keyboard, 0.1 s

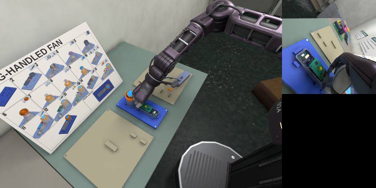R -14 526 354, -25 95 18, -58 0 -81, 4, tips 14 27 91, 15 48 92, 6 37 56, -8 35 50, -18 34 45. Base. Camera 561, -2 79 61, 100 2 0

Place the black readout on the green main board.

> f2 x4
